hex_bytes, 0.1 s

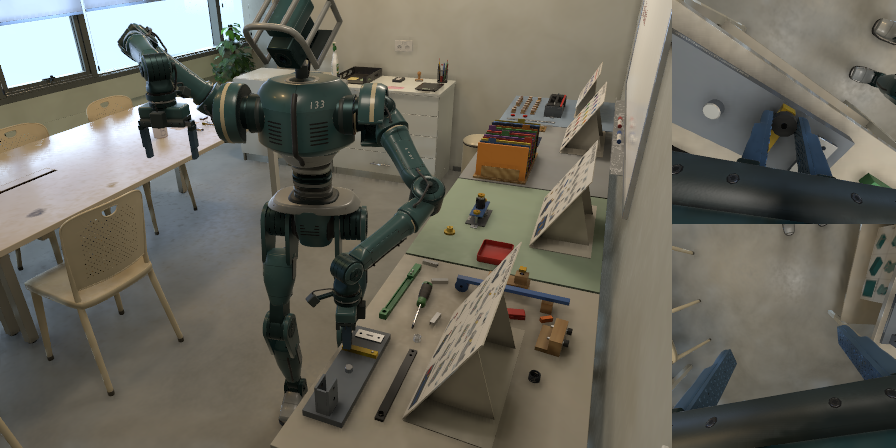R -422 440 1252, 0 100 0, 98 0 -18, 110. L -1 875 1049, -2 100 -1, 9 1 100, 25. Base. Camera 925, -2 46 89, 100 3 0

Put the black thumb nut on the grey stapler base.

8008008008008008000008087EE80D800800800DAE800800800
